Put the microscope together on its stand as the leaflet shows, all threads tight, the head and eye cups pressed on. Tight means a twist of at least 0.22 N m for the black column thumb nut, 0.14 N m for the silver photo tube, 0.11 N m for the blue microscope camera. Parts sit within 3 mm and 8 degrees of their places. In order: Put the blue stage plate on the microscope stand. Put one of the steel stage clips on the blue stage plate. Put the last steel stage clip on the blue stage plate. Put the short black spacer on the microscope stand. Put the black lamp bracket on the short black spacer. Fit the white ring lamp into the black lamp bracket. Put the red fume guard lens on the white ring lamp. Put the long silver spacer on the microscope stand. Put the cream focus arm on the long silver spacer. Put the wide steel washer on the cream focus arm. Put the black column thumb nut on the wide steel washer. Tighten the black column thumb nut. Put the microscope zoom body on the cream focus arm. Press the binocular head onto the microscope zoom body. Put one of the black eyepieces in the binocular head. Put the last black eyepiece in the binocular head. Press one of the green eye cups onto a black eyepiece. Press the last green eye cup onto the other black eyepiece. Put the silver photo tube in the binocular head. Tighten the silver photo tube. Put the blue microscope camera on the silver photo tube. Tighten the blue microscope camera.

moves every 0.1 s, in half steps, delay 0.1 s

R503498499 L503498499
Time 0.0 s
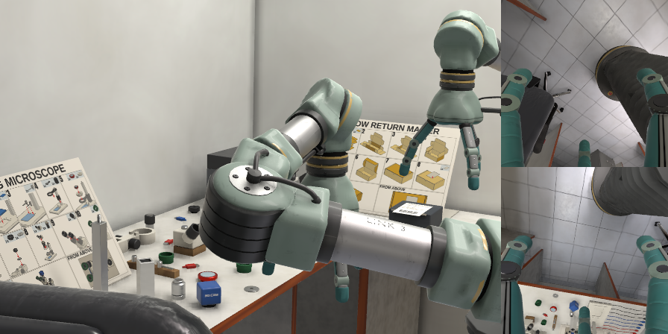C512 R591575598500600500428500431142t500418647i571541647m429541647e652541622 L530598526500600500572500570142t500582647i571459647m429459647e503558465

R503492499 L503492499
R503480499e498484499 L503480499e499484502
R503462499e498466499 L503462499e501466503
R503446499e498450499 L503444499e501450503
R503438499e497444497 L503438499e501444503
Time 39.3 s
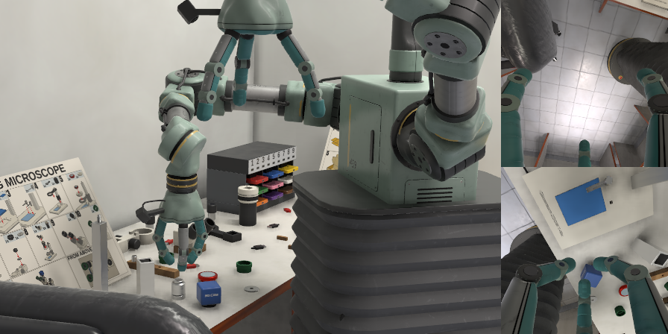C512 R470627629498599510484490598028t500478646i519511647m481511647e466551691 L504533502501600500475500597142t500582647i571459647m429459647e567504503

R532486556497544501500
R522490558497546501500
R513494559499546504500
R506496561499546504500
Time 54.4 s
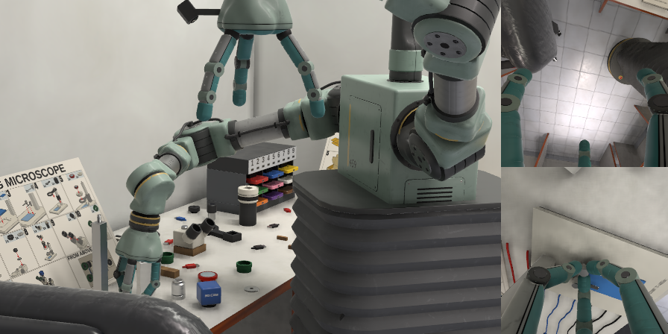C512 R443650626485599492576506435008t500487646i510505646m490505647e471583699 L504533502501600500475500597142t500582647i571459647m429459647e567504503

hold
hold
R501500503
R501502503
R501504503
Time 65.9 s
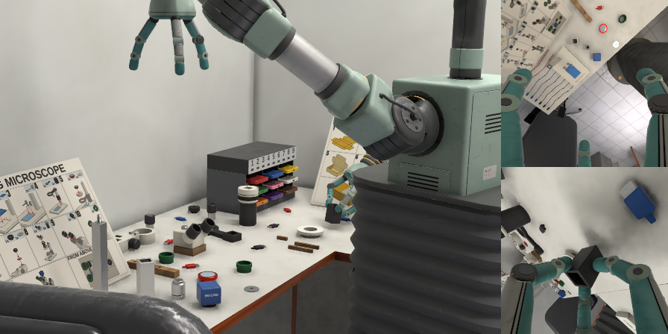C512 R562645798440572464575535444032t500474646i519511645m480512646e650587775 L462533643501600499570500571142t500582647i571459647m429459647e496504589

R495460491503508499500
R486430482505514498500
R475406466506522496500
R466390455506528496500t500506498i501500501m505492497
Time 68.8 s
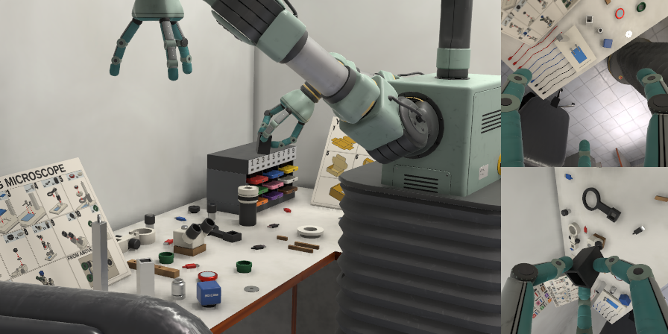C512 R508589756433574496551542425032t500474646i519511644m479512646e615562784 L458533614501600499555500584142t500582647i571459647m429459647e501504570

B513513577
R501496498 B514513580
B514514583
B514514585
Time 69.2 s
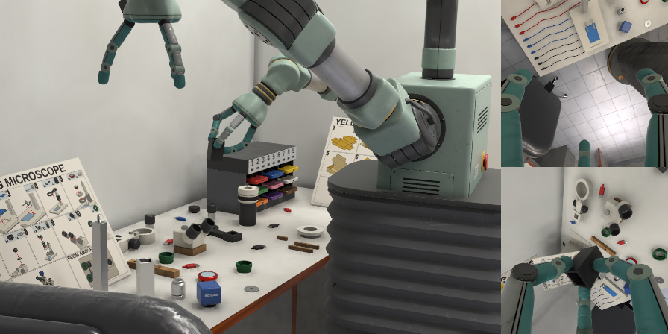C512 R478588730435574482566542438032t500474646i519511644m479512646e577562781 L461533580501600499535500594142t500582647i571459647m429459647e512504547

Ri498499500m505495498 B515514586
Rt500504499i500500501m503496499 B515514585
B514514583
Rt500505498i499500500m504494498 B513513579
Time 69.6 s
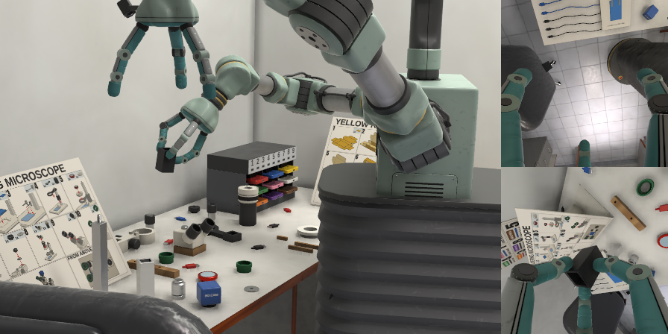C512 R452588694442574466579542456033t500474646i519511645m479512646e536562768 L473533545501600500511500599142t500582647i571459647m429459647e530504525

Rt500504499i499500500m504495498 B513512575
B512512570
B511511564
B509509557
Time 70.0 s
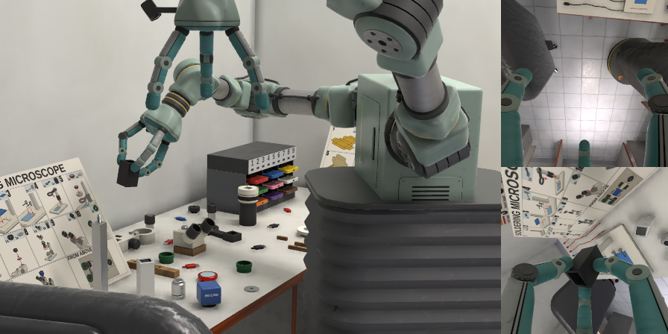C512 R438588659450574455587542474032t500474646i519511645m479513646e503562748 L490533517501600500489500599142t500582647i571459647m429459647e551504510

B508507549
B507506540
B506505530
B504503520
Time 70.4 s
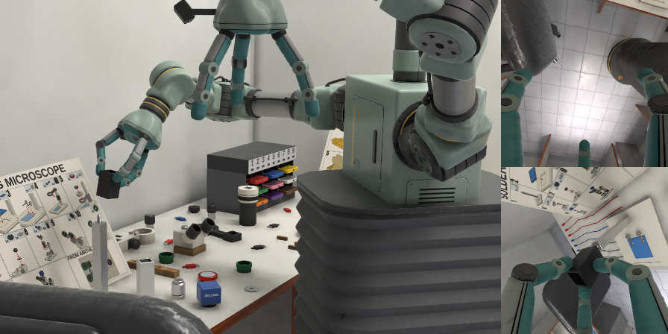C512 R433588635457574449589542486032t500474646i519511645m479513646e484562731 L503533502501600500476500597142t500582647i571459647m429459647e566504503

B502502511
hold
hold
hold
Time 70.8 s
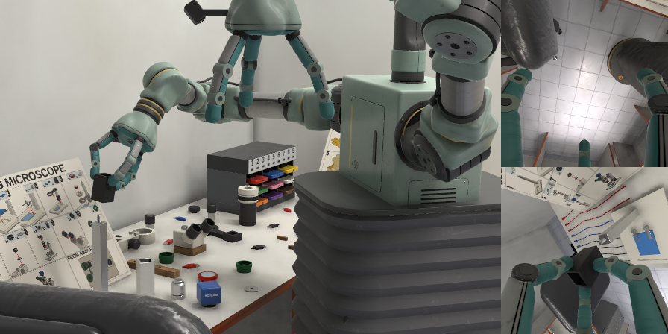C512 R432588630458574447590542488032t500474646i519511645m479513646e479562726 L506533499501600500473500596142t500582647i571459647m429459647e570504501

hold
hold
hold
hold
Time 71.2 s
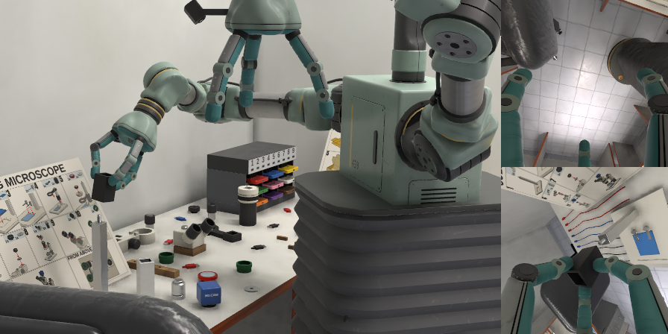C512 R432588630458574447590542488032t500474646i519511645m479513646e479562726 L506533499501600500474500596142t500582647i571459647m429459647e570504501

hold
R500516504499498502500
R499536508499496502500
R499548508499496502500
R500542504
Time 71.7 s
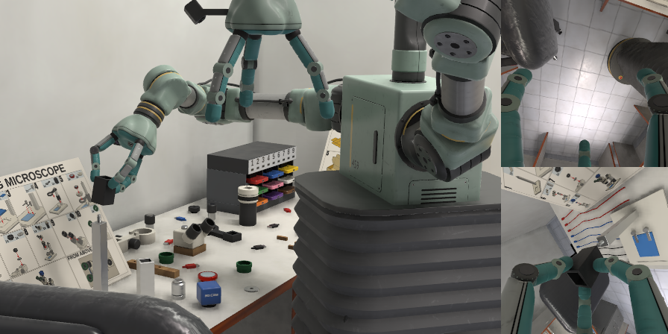C512 R432591631458574447590543489032t500474646i519511645m479513646e480564727 L506533499501600500474500596142t500582647i571459647m429459647e570504501

R502532501
R502524501
R500516500
R500510500
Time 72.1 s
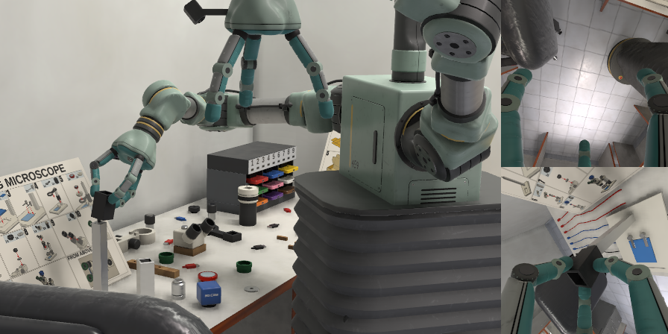C512 R432598631459573446590543490032t500474646i519511645m479513646e481568728 L506533499501600500474500596142t500582647i571459647m429459647e570504501

R496504500
R494500500
R492498499501500498500
R493498497502500494500
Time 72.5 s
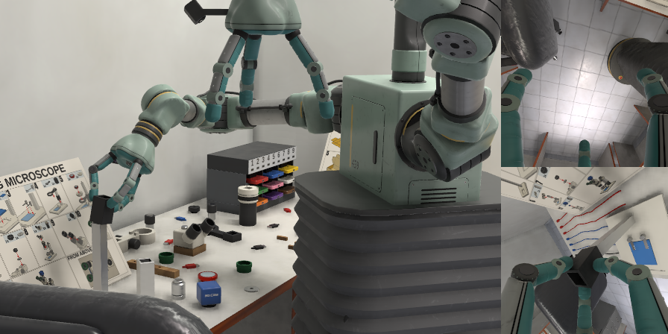C512 R431600631458573446590543490032t500474646i519511645m479512646e481569727 L506533499501600500474500596142t500582647i571459647m429459647e570504501

R491498496505500487500
R491498496505500481500t500504498i501500500m503495498
R492498499506500479500t500505498i499499500m504494498
R494498500505500481500t500506498i498498499m505493498
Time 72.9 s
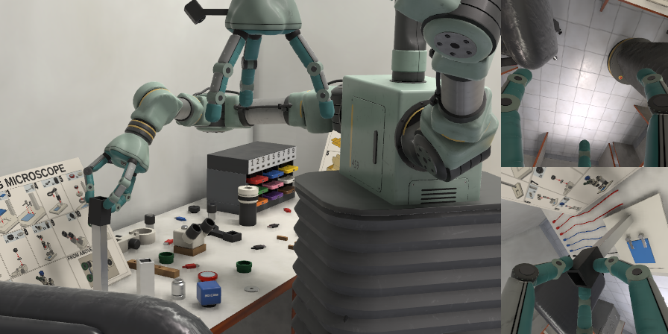C512 R429600630464577448592537491032t500474646i519511645m479513646e479567724 L506533499501600500474500596142t500582647i571459647m429459647e570504501

R497502501505500487500m506493497
R503504503i498499499
R505504504
hold
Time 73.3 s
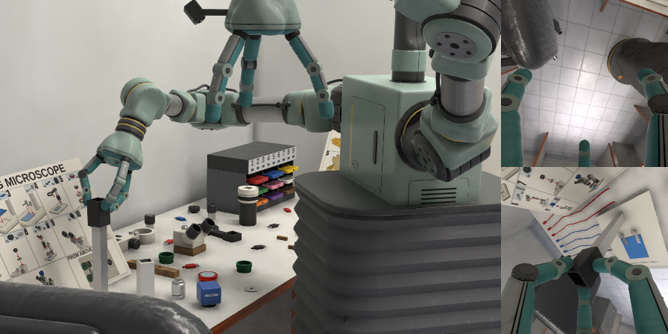C512 R428601630471582450596529492032t500474646i518511645m479512646e477566721 L506533499501600500474500596142t500582647i571459647m429459647e570504501

hold
hold
R502520501
R502544501
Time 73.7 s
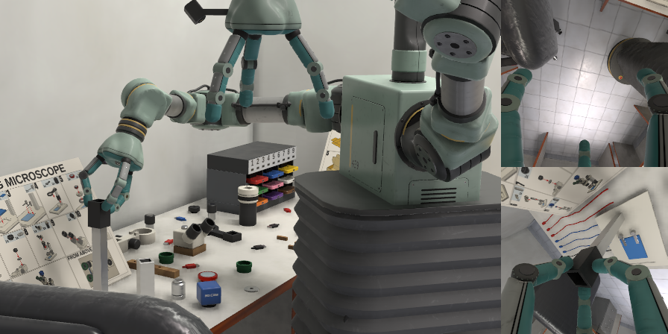C512 R429601630471582450595529492031t500474646i517510645m479512646e477566722 L506533499501600500474500596142t500582647i571459647m429459647e570504501

R502568501
R499578502t500506497m506493497
R499584502t500507497i499499499m507492496
R499586502t500508497i497499499m508491496
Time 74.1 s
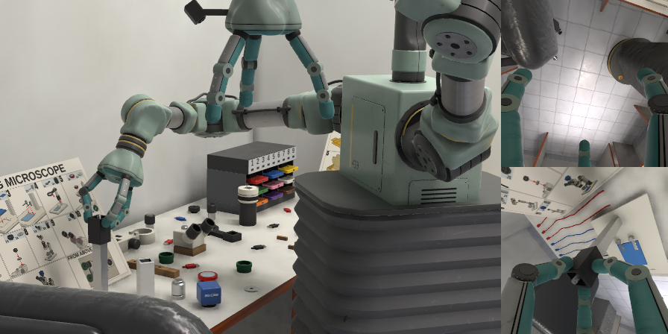C512 R428611630472582450596529492031t500474646i517510644m479512646e478571722 L506533499501600500474500596142t500582647i571459647m429459647e570504501

R499586502i497498499m509490496
R499584504
R499582502m509490495
R499576502e507536492
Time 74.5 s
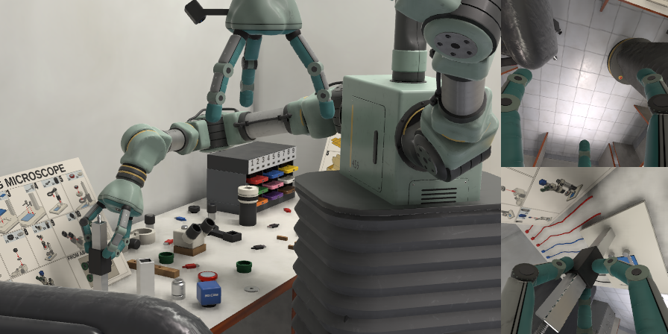C512 R428627630472582450596528492031t500475646i517510644m479513646e479580721 L506533499501600500474500596142t500582647i571459647m429459647e570504501

R501564503
R501552503
R501540503
R500534504
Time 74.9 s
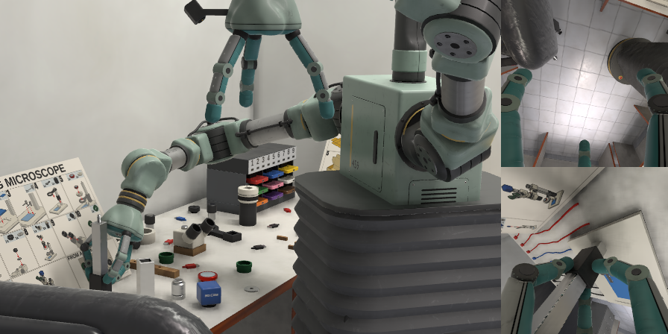C512 R428640630472582450596528492030t500475646i517510644m479513646e481586720 L506533499501600500474500596142t500582647i571459647m429459647e570504501

R500520504
hold
Rt500508497i498499499m508490495
hold
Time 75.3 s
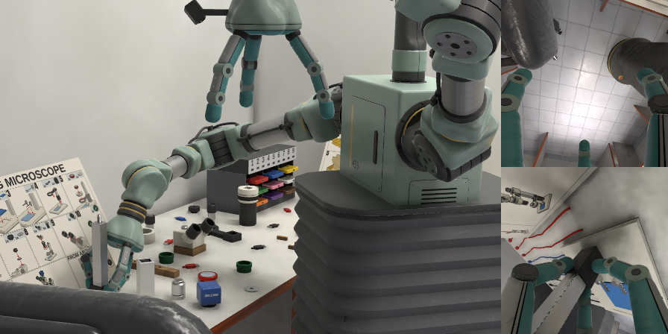C512 R428645630471582450596529492030t500475646i517510644m479512646e482588720 L506533499501600500474500596142t500582647i571459647m429459647e570504501

hold
Rt500504499i499500500m504495498
R501498503t500499500i500500501m501500500
Rt500498500i502501500m499501500
R502494505t500497500i503501500m498501500
R509478516t500496500i504502500m497501500
R519456529t500500499i501500500m500499500
R527432545503494503500t500494500i508504501m494503500
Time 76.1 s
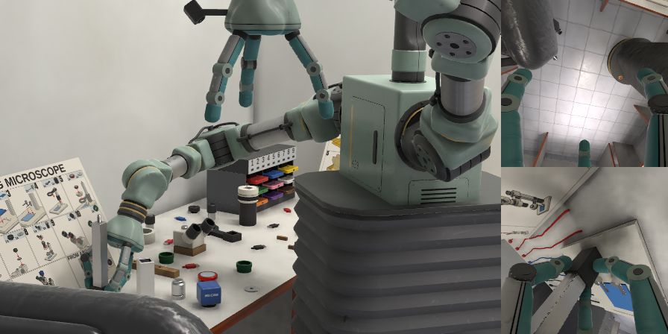C512 R428644631471582450596529492037t500472646i519511644m476515647e482588720 L506533499501600500474500596142t500582647i571459647m429459647e570504501

R534420556507486505500i509505502m494503500
R537422564513476510500i509505502
R539432569519468512500
R542444573521464513500t500499501m499500500
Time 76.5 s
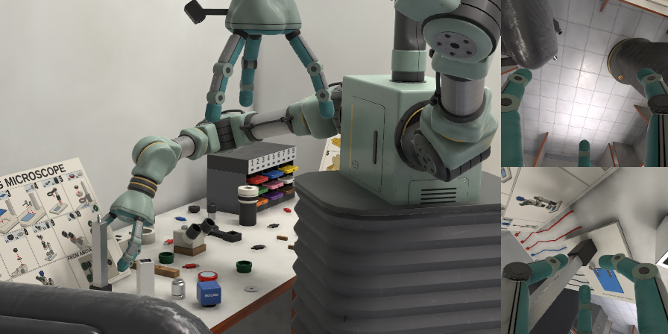C512 R434632640472583452595532500050t500466646i527516646m470517647e485580730 L506533499501600500474500596142t500582647i571459647m429459647e570504501

R545452576523462513500i502501500
R545460578521460513500
R542466579521458513500
R542472583521458513500
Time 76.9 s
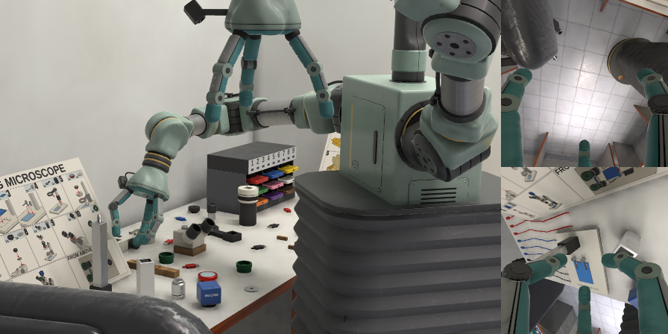C512 R441623654475587457589538526054t500465647i530517647m469518647e491571740 L506533499501600500474500596142t500582647i571459647m429459647e570504501

R543476588521460513500
R544478590521460513500
R547482589520460510500
R544484590520458510500
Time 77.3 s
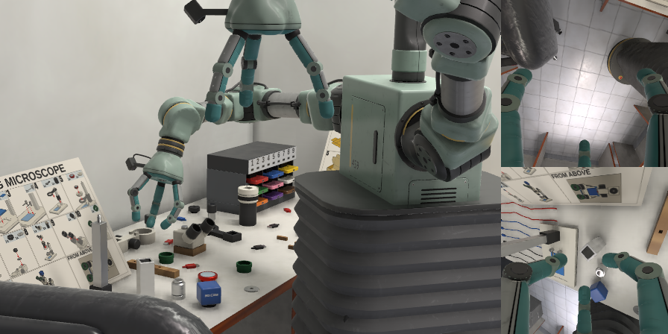C512 R448619669478590462576540552054t500465647i530518647m469518647e501564750 L506533499501600500474500596142t500582647i571459647m429459647e570504501

R542486590518458509500
R540490589519456507500
R540494589519456507500
R540500589519456507500
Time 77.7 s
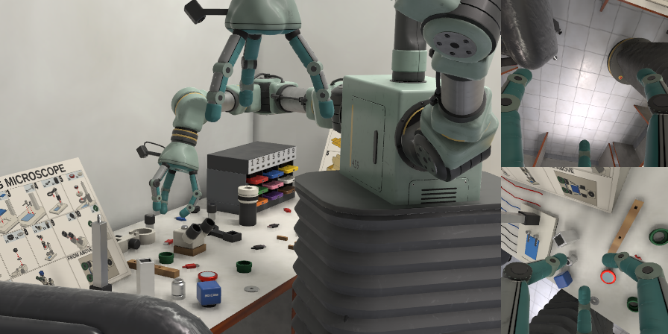C512 R456617686482593468557537574054t500465647i530518647m469518647e513560758 L506533499501600500474500596142t500582647i571459647m429459647e570504501

R542502590519458507500
R543504588517458507500
R543506588517456505500
R543508588517456505500
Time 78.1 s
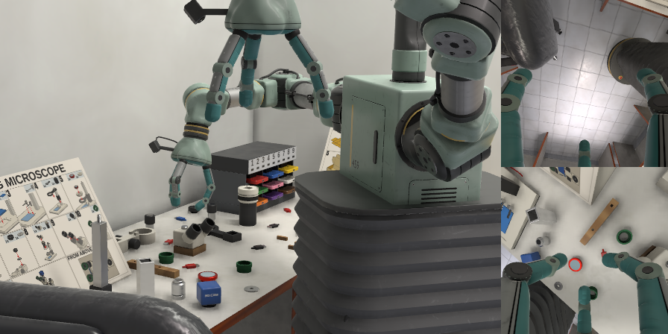C512 R463617702485595474533530589054t500465647i530518647m469518647e525558764 L506533499501600500474500596142t500582647i571459647m429459647e570504501

R542510590517456505500
R540514589516456504500
R540518589516456502500e554494515
R539518586514454501500
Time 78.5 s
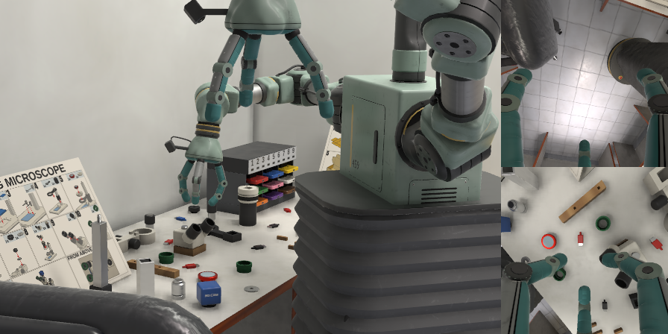C512 R470619718488597480507521598054t500465647i530518647m469518647e537555768 L506533499501600500474500596142t500582647i571459647m429459647e570504501

R537518586514454501500
R538520584514454501500
R538522584514456501500
R538528584513456499500
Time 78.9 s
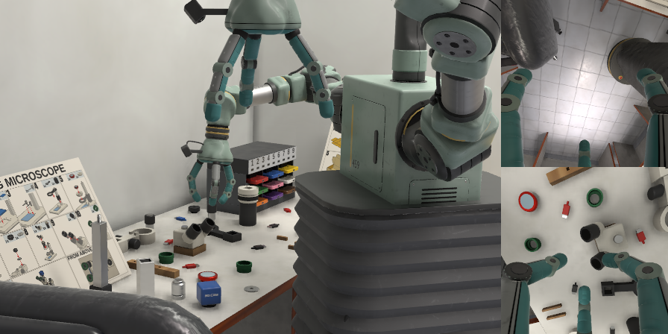C512 R477623734492599486479512597054t500465647i530518647m469518647e546554769 L506533499501600500474500596142t500582647i571459647m429459647e570504501

R538534584513454499500
R537542581513454499500
R536546577513454499500e519496501
R534552567512456496500
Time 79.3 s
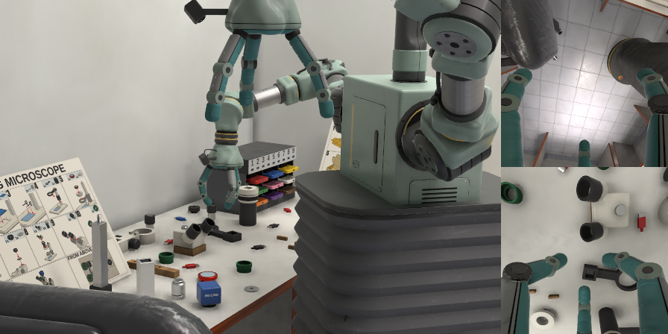C512 R484630749496600492452505588054t500465647i530518647m469518647e552551770 L506533499501600500474500596142t500582647i571459647m429459647e569504501

R529554557510460495500
R522552543508466497500
R514544529507472498500
R508528514504482500500
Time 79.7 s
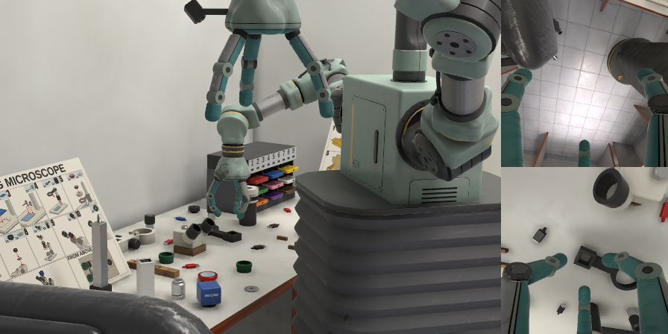C512 R489640761500600498432501573054t500465647i530518647m469518647e552551770 L506533500501600500474500596142t500582647i571459647m429459647e569504501

hold
hold
hold
hold
hold
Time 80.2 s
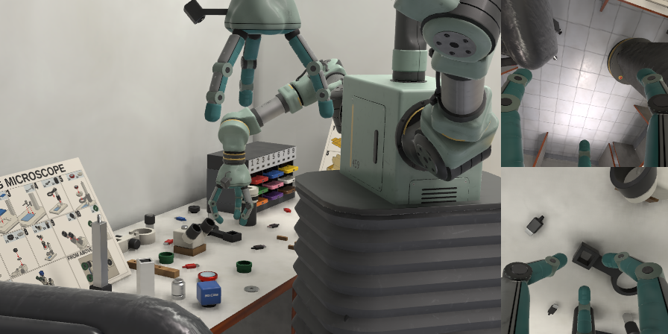C512 R490644762500600500426500568054t500465647i530518647m469518647e551551769 L506533499501600500474500596142t500582647i571459647m429459647e569504501

hold
R503496499
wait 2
R501516498500502500500
R501536496
R502548494502504501500
R500544494
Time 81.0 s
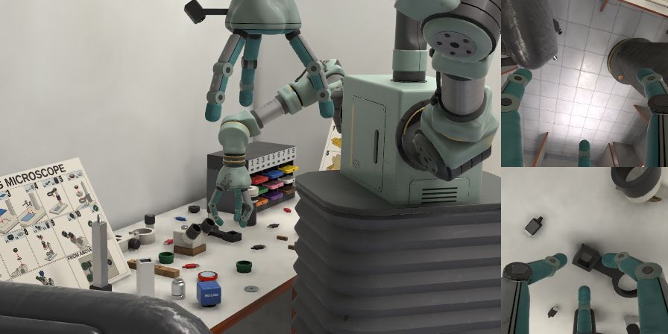C512 R490646762500600500427500568054t500465647i530518647m469518647e550552769 L506533499501600500474500596142t500582647i571459647m429459647e569504501

R501536498
R501526498t500501500m501500500
R502514501t500505499i495497499m506497499
Rt500504500i497498500m503498500
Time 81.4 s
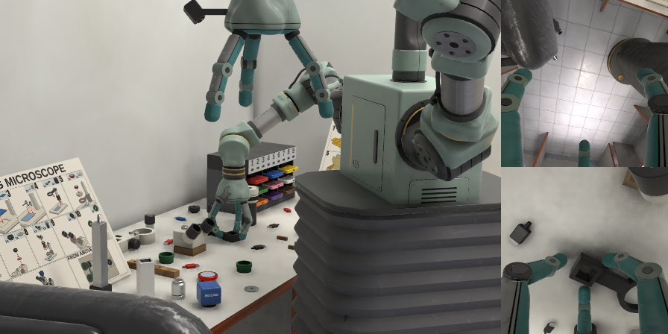C512 R489654762500600500428500569054t500466647i530518647m469518647e546554769 L506533500501600500474500596142t500582647i571459647m429459647e569504501

R500498500t500504500i496498500m504498500
Rt500502499i497498499m503498499
Rt500510497i488493496m513493495
Rt500505500i497498500m504497500
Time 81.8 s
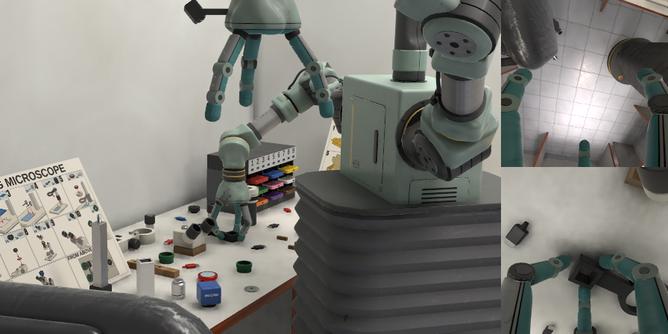C512 R489655762500600500428499569044t500470646i526515646m474515647e546554769 L506533500501600500474500596142t500582647i571459647m429459647e569504501

Rt500502501i502502501m498501501
Rt500499500i496499499m504499499
Rt500509496i485493494m515493494
Rt500517492i476487488m524487487
Rt500518492i474487486m526487486
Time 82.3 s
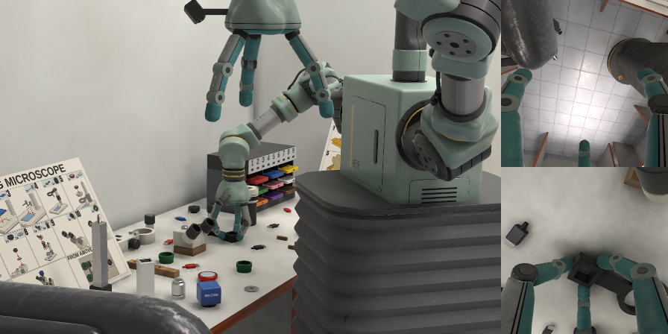C512 R489655762500600500428499569036t500476645i524513646m476512646e546554769 L506533499501600500474500596142t500582647i571459647m429459647e569504501

Rt500516493
R502492501i475488487
R502488501
R502478501
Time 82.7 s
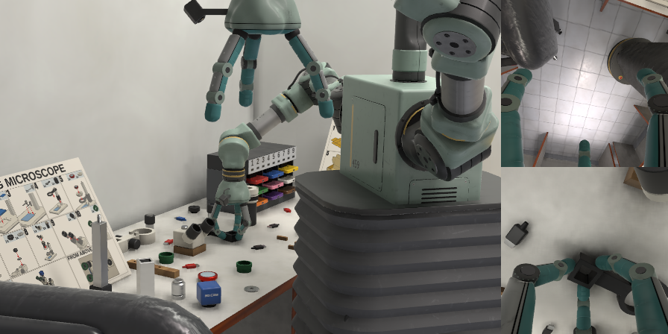C512 R489654762500600500428499569033t500478645i523512645m477511645e546554769 L506533500501600500474500596142t500582647i571459647m429459647e569504501

R501472498e514498501
R503476499e508502501
Re506502500
hold
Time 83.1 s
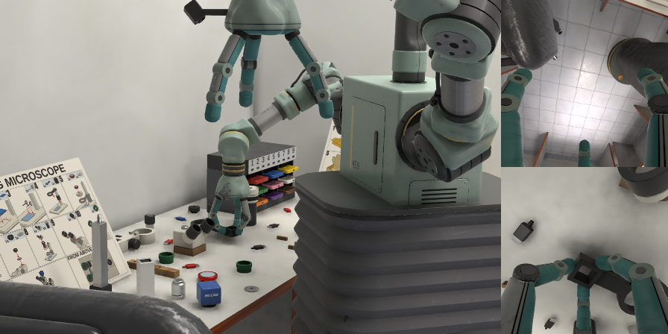C512 R489651762500600500428499569033t500478645i523512645m477511645e548554769 L506533499501600500474500596142t500582647i571459647m429459647e569504501

hold
hold
R501472492500510500500
R502448484500522500500
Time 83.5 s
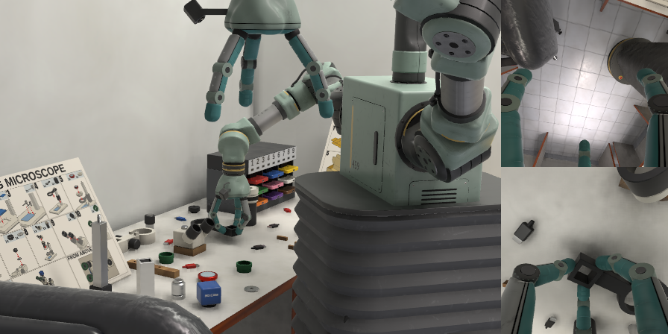C512 R489651762500600500428500569033t500478645i523512645m477511645e548553769 L506533500501600500474500596142t500582647i571459647m429459647e569504502

R503426471499534502500
R508422458499540502500
R507424445499544502500e525494501
R509428435499546502500
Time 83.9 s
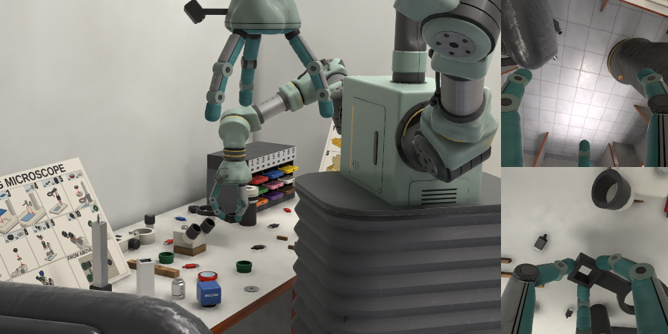C512 R490639756499600500444499583033t500478645i523512645m477511645e552551769 L506533500501600500474500596142t500582647i571459647m429459647e569504502

R507434428499546502500i474489487m525489487
R508440424499546502500
R505444420499544502500
R503448417497544503500
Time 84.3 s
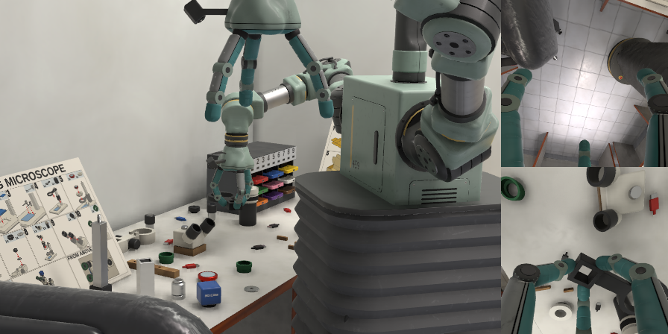C512 R491627743498600500470499595033t500478644i523512645m477511645e555550770 L506533499501600500474500596142t500582647i571459647m429459647e569504501

R499452416497546503500
R498454413497546501500
R494456412497546501500t500514493m526490486
R491458415497546501500
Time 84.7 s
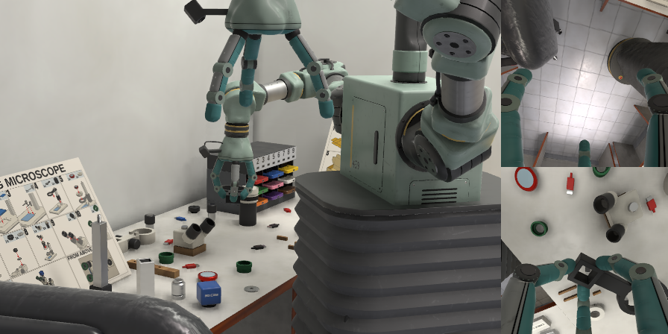C512 R490619728496600500497500600033t500478644i523512645m477511645e550551769 L506533499501600500474500596142t500582647i571459647m429459647e569504501

R488460416497546501500
R486462415497546501500
R485462412497546501500
R481464411497546503500
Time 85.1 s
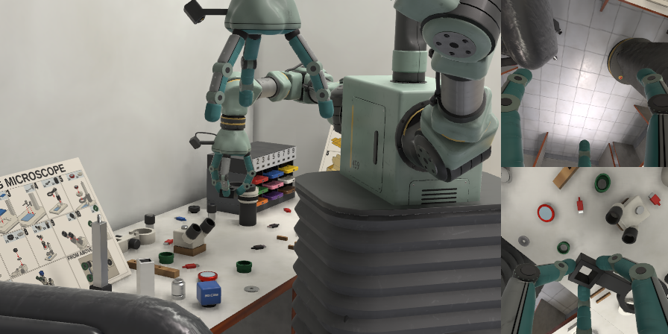C512 R488612713495600499526502597033t500479644i523512645m478512645e538554768 L506533499501600500474500596142t500582647i571459647m429459647e569504501

R479464412497546503500
R476466413496546500500e393508456 Le496498500
R473466416496546500500
R470468417496546500500t500513494i473489486
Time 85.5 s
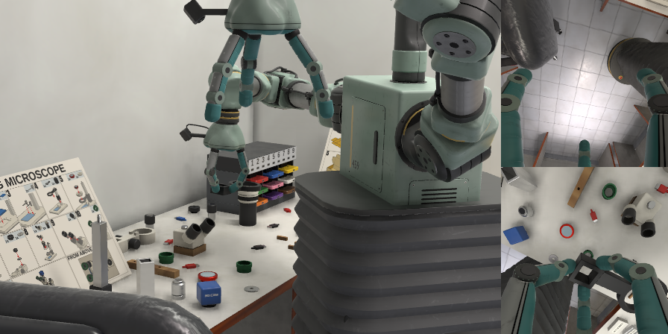C512 R483606697494600499552504585033t500479644i523512645m478512645e519558762 L506533499501600500473500596142t500582647i571459647m429459647e569504501

R468468417497546501500
R465470415497546501500
R461470414495546502500
R460472416495544502500
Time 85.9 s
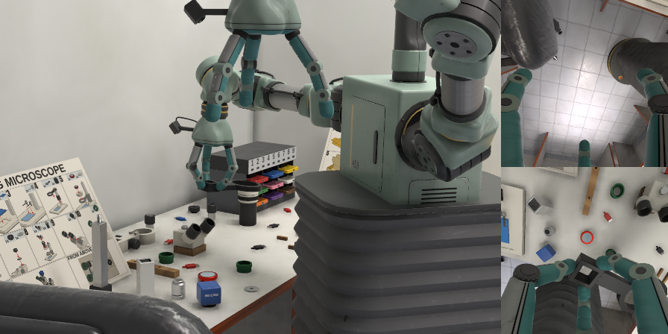C512 R477601682493600499574506567033t500479644i523512645m478512645e501557751 L506533499501600500473500596142t500582647i571459647m429459647e570504501

R459474419495544502500
R457474423496546500500
R455476424496546500500
R450478425495546502500
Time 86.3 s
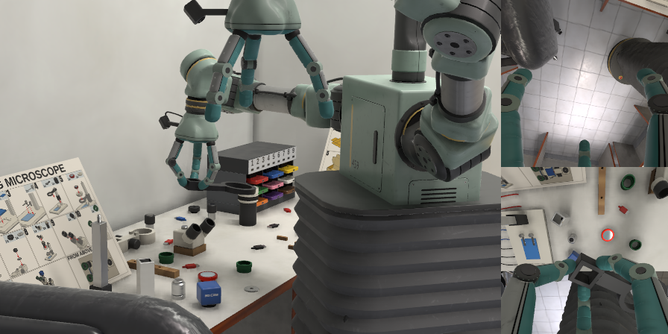C512 R469597667492600498590508543033t500479644i523512645m478512645e487557737 L506533499501600500474500596142t500582647i571459647m429459647e570504501

R446480425495544502500m527490486
R442480428495544502500
R441482432495546502500
R439484435495546502500i472490485
